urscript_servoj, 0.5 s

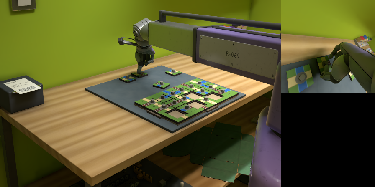R joints 42 83 244 -23 -53 41, 630 -585 28, 0 0 -100, 27 -96 0, 10, tips 18 27 104, 17 68 105, 7 36 87, -9 32 78, -18 32 70. Torso joints 664. Camera 172 699 517, 30 -87 -40, -94 -35 4
servoj([0.7338, 1.4545, 0.244, -0.4085, -0.9296, 0.7188])
rq_move(229)
set_thumb([0.018, 0.027, 0.104])
set_index([0.017, 0.068, 0.105])
set_middle([0.007, 0.036, 0.087])
set_ring([-0.009, 0.032, 0.078])
set_little([-0.018, 0.032, 0.070])
set_torso([0.664])

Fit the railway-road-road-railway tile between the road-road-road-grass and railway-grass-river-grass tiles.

servoj([0.7361, 1.4350, 0.246, -0.4130, -0.9108, 0.7265])
rq_move(250)
set_thumb([0.018, 0.032, 0.104])
set_index([0.018, 0.061, 0.104])
set_ring([-0.009, 0.031, 0.077])
set_little([-0.018, 0.032, 0.071])
